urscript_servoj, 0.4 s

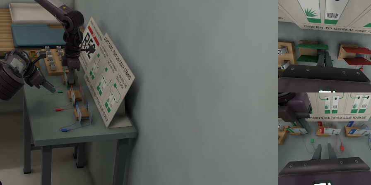R joints 52 40 -94 117 -11 -70 98, 463 -41 66, 70 10 -71, 14 -99 0, 21. L joints 85 9 -111 59 -68 6 143, 566 65 40, 0 0 -100, 1 -100 0, 3. Torso joints 719. Base. Camera 200 -1716 1050, 32 81 -50, 95 -30 12
servoj([0.9034, 0.7048, -1.6493, 2.0408, -0.1855, -1.2233, 1.7100]) # right
rq_move(206) # right
servoj([1.4797, 0.1566, -1.9310, 1.0325, -1.1929, 0.1074, 2.4911]) # left
rq_move(248) # left
set_torso([0.719])
set_base([0.000, 0.000, 0.0000])

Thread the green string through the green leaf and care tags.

servoj([1.4736, 0.1074, -1.9441, 0.9228, -1.1945, 0.1459, 2.4387]) # left
rq_move(244) # left
set_base([0.000, 0.000, 0.0004])
